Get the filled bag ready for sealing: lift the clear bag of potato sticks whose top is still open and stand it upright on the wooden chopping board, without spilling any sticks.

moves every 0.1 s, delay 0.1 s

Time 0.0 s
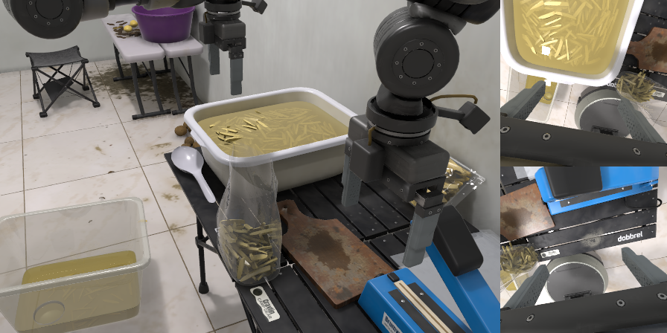C531 R538588358500600500539500408110e534485307 L487585472500600500539500408110e421537432

hold
L500500499500501499500
L501500497501502499500
L501501493503504497500
L502502489504507495500
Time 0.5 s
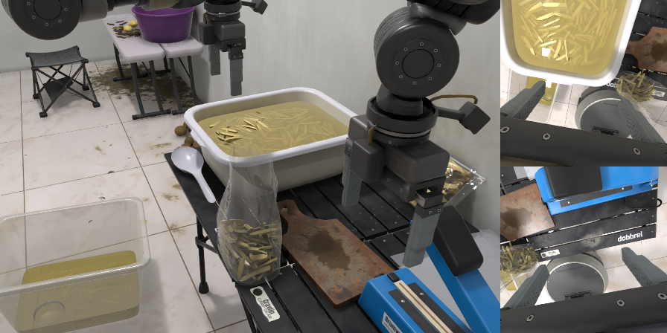C531 R538588358500600500539500408110e534485307 L488585471501600501537501407110e421537431

L503503484505510492500
L505503480507512491500
L506504474508514490500
L506504469508514490500
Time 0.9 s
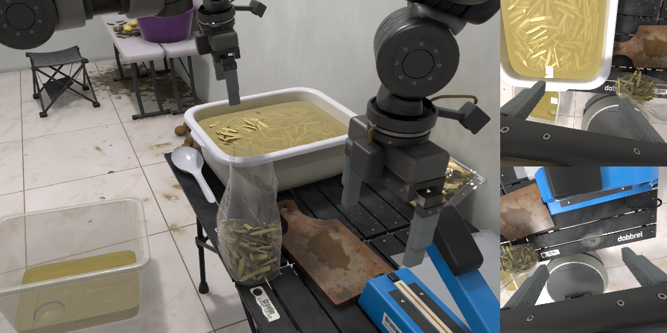C531 R538588358500600500539500408110e534485307 L489587464513599509523506403110e413539427

L505504470506515492500
L504503476505517495500
L503503481505518497500
L503503482505518498500
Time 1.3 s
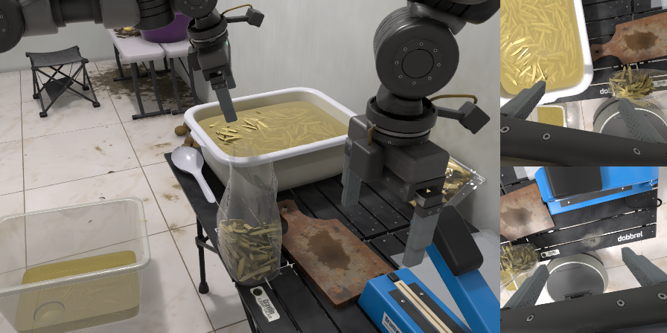C531 R538588358500600500539500408110e534485307 L491588452526596513500514401110e402540427

L503503482504518498500
L503502482504518498500
L503502480505518498500
L503503479505518498500
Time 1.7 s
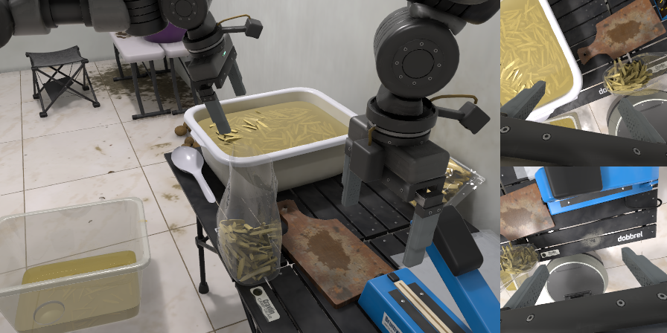C531 R538588358500600500539500408110e534485307 L493589444532594512475521405110e399540430

L504503479505518498500
L504503478505518498500
L503503477505518499500
L503503476505518499500
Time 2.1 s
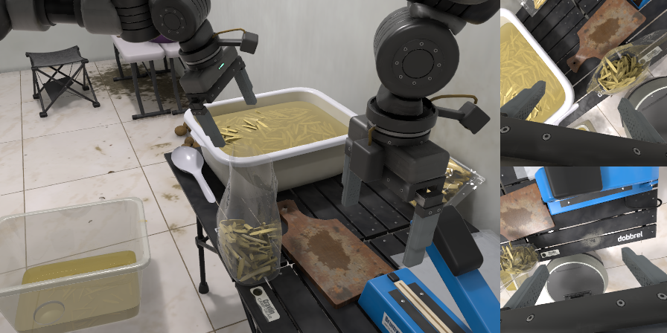C531 R538588358500600500539500408110e534485307 L494591435538592511452529418110e397539437

L503503477504518498500
L503503477504518498500
L502504477505518499500
L503503477505518498500
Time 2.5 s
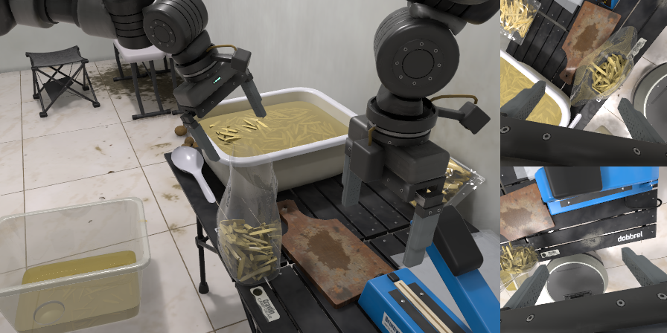C531 R538588358500600500539500408110e534485307 L495592425542591506432536436110e398537443

L502503479504516498500
L502502481503514499500
L502502486503510499500
L502501491502506499500
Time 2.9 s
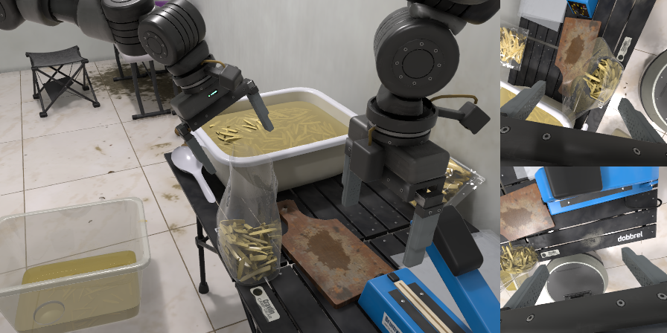C531 R538588358500600500539500408110e534485307 L496593416545589502421541455110e402536448

L500501495501504500500
hold
hold
hold
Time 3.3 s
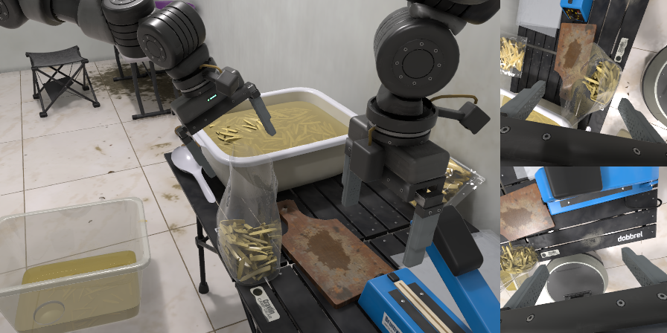C531 R538588358500600500539500408110e534485307 L497594415545589502419542459110e403536448

hold
hold
hold
hold
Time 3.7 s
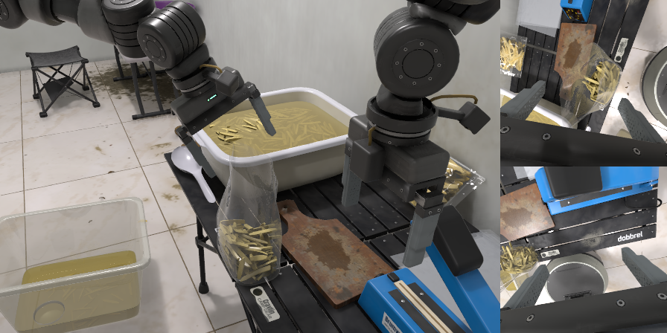C531 R538588358500600500539500408110e534485307 L497594415545589502419542459110e403536448

hold
hold
hold
hold
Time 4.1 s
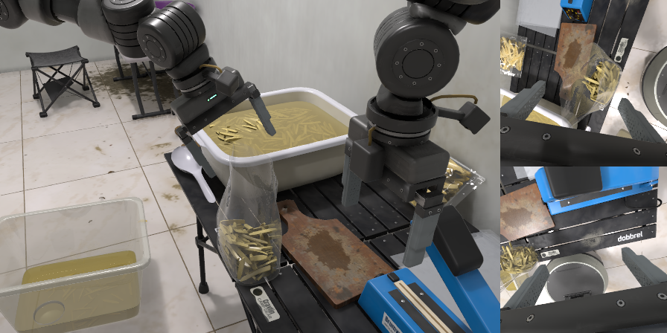C531 R538588358500600500539500408110e534485307 L497594415545589502419542459110e403536448

hold
hold
hold
L502505501
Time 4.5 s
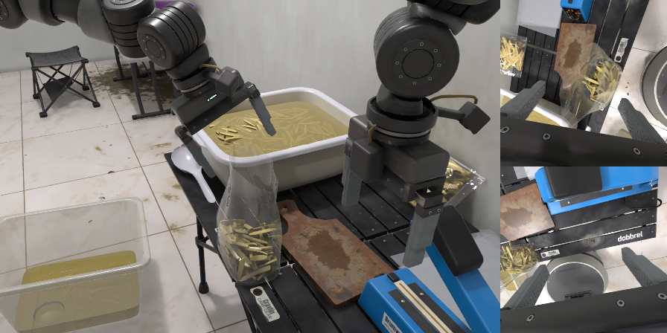C531 R538588358500600500539500408110e534485307 L497594415545589502419542459110e403536448

L504511502
L507520502
L509528502
L510532503499501500500
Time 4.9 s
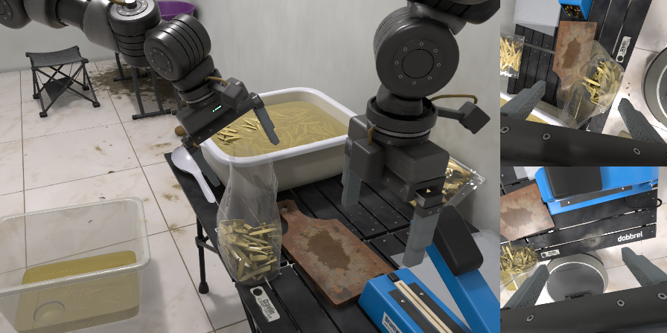C531 R538588358500600500539500408110e534485307 L499600415545589502419542459110e405536448

L510531503499501500470
L508524503500501500500
L505515501
L502506500
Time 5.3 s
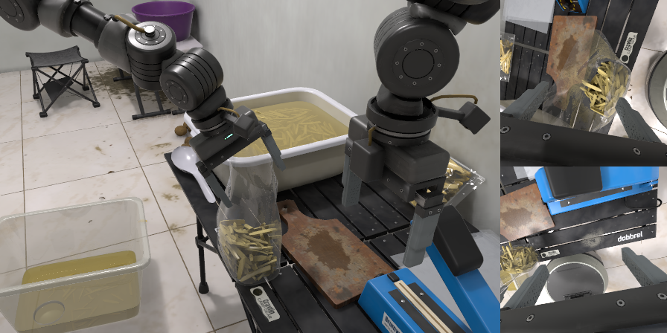C531 R538588358500600500539500408110e534485307 L503612416545589500418541460095e411536446

L500502500
hold
L500500500500500500490
L500499500500500500490
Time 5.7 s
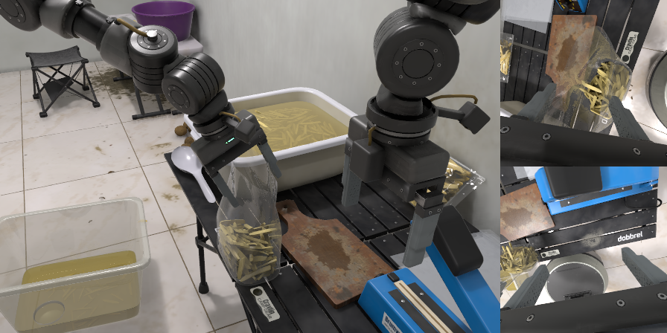C531 R538588358500600500539500408110e534485307 L503613416545589500418541460074e412536445

L500500500500500500490
L500500501500500500490
L500500500500500500490
L500499500500500500490
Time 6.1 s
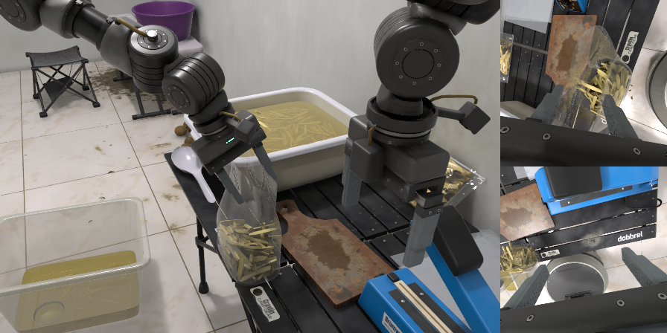C531 R538588358500600500539500408110e534485307 L503613417545589500418541460060e412536445

L500500500500500500490
L500500500500500500490
L500500500500500500490
L500500500500500500490
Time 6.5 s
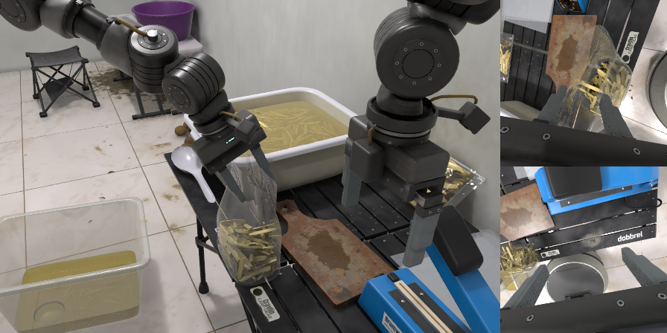C531 R538588358500600500539500408110e534485307 L503613416545589500418541460045e412536445

L500500500500500500490
L500500500500500500490
L500500500500500500490
L500500500500500500490
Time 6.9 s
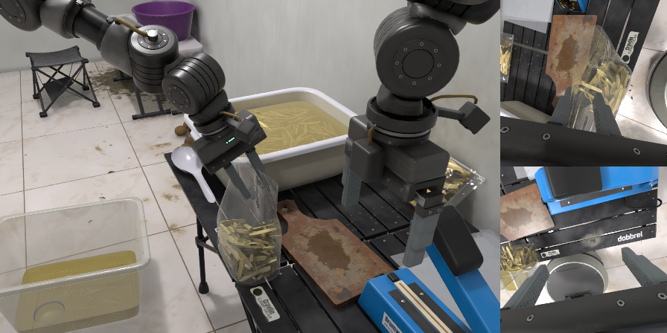C531 R538588358500600500539500408110e534485307 L503613417545589500418541460030e412536445

L500499500500500500490
L500499500500500500490
L499500500500500500490
L499500500500500500490
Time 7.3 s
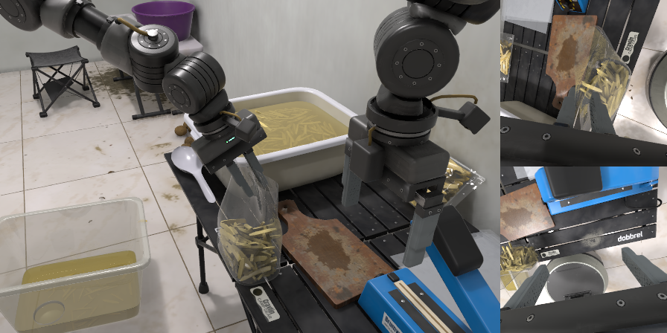C531 R538588358500600500539500408110e534485307 L503613417545589500418541460020e412536445

L500500500500500500490
hold
hold
L500500500500500499495
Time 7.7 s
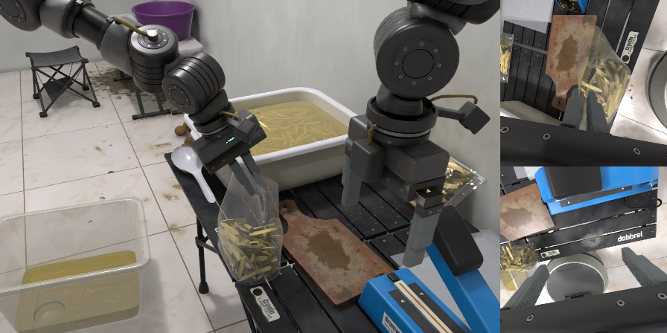C531 R538588358500600500539500408110e534485307 L503613417545589500418541460010e412536445

L500500500500500499495
L500500500500500500500
hold
hold
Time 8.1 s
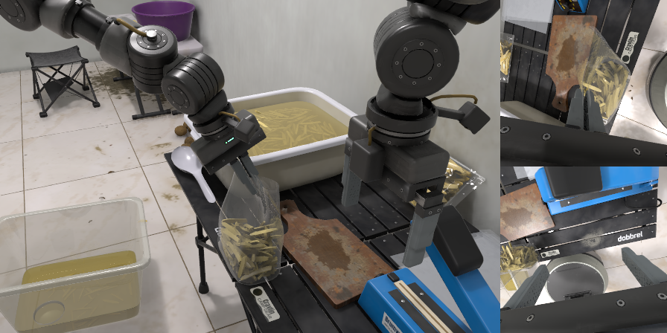C531 R538588358500600500539500408110e534485307 L503613416545589500418541460003e412536445

hold
hold
hold
hold
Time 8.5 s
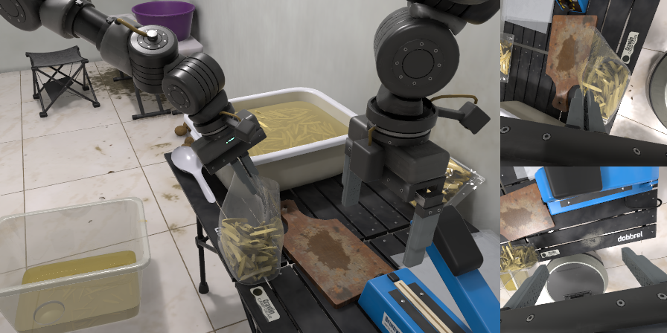C531 R538588358500600500539500408110e534485307 L503613416545589500418541460003e412536445

hold
hold
hold
hold
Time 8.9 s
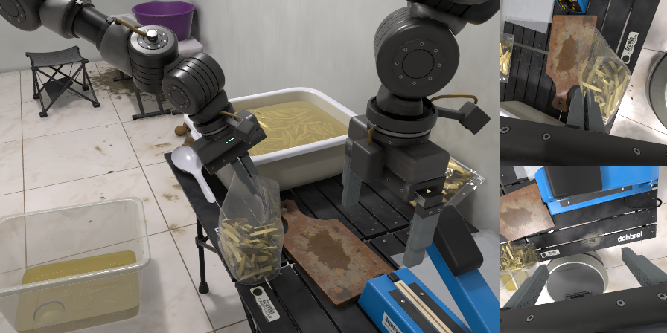C531 R538588358500600500539500408110e534485307 L503613416545589500418541460003e412536445

hold
hold
hold
hold
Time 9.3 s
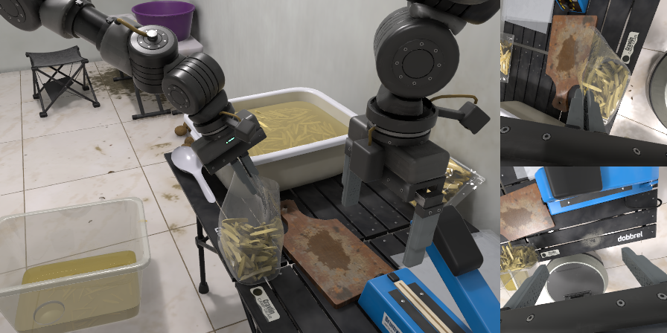C531 R538588358500600500539500408110e534485307 L503613416545589500418541460003e412536445

hold
hold
hold
hold
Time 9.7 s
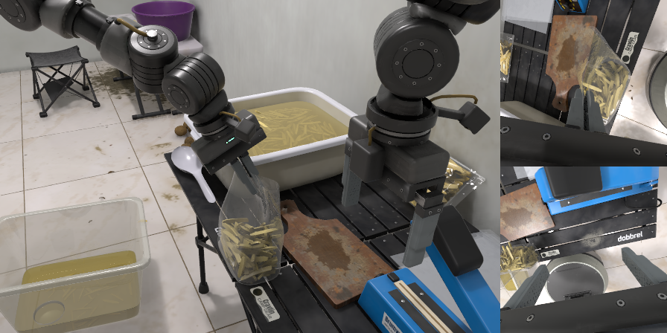C531 R538588358500600500539500408110e534485307 L503613416545589500418541460003e412536445

hold
hold
hold
hold
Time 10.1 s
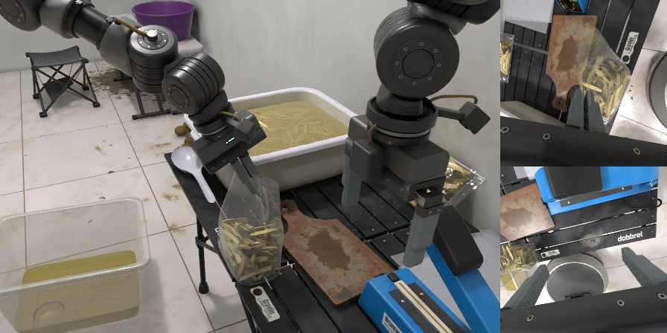C531 R538588358500600500539500408110e534485307 L503613416545589500418541460003e412536445

hold
hold
hold
hold
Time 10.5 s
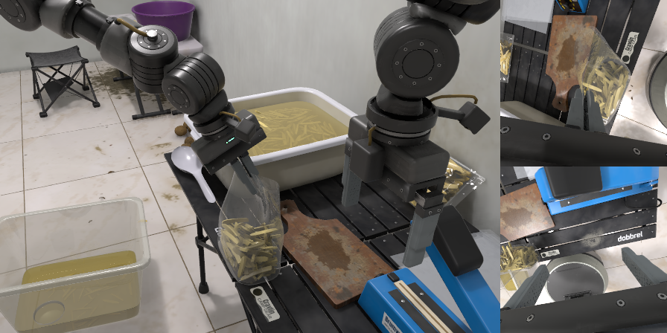C531 R538588358500600500539500408110e534485307 L503613416545589500418541460003e412536445

hold
hold
L500497500
L500493500
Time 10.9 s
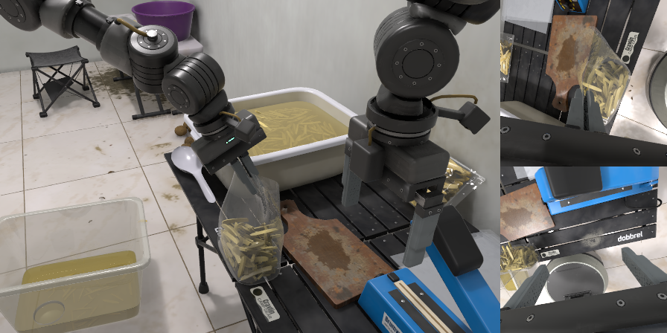C531 R538588358500600500539500408110e534485307 L503613416545589500418541460003e412536445

L500489500
L500485500
L502482500
L504481499
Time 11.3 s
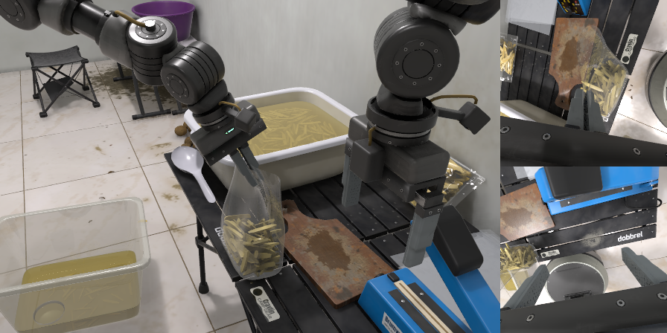C531 R538588358500600500539500408110e534485307 L503608417545589500418541460003e411536446

L509484499
L514488498
L519493498500499500500
L522497497
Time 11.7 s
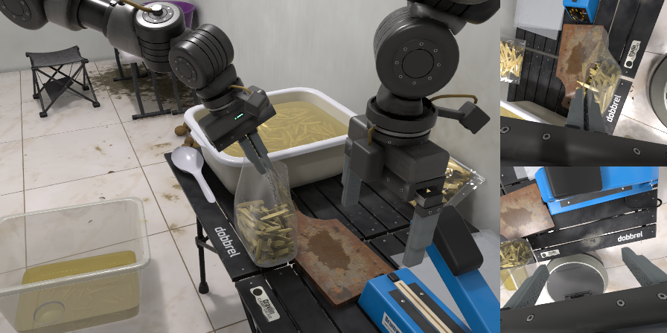C531 R538588358500600500539500408110e534485307 L508602416545589500418541460003e413535446

L524498497
L524499497500499500500
L523499497
L522499497
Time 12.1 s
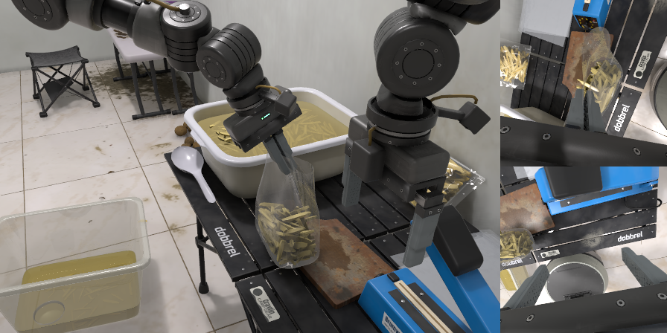C531 R538588358500600500539500408110e534485307 L518602415545590501419541459003e422534442

L523499498501499499500
L523499497
L523501498
L523502497500499500500
